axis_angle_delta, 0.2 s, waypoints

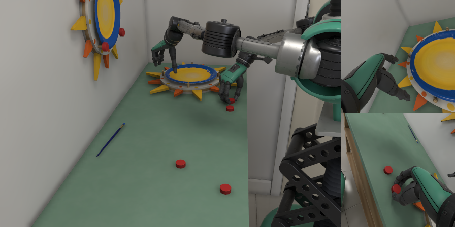R 403 -76 14, 0 0 -100, 55 83 0, 22, tips 15 29 124, 24 65 125, 6 66 125, -10 40 63, -21 39 57. L 689 -81 103, 1 -1 -100, -92 40 -2, 96, tips 15 12 123, 24 -106 124, 6 -106 125, -9 -40 66, -21 -39 60. Base. Camera 18 1131 603, 42 -78 -46, -89 -46 -3

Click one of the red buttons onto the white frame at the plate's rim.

right position: 0.0 0.0 1.2; rotation: 0.72 -0.69 -0.02 0.1; gripper: 0.7; thumb: 0.2 1.7 -0.5; index: -0.1 -0.9 -0.2; middle: 0.0 -0.9 -0.3; ring: 0.0 0.0 -0.2; little: 0.1 0.0 -0.1
left position: 0.0 0.0 0.0; thumb: 0.0 0.0 0.0; index: 0.0 0.0 0.1; middle: 0.0 0.0 0.0; ring: 0.0 0.0 0.0; little: 0.0 0.0 0.0
base: 0.0 0.0 0.0
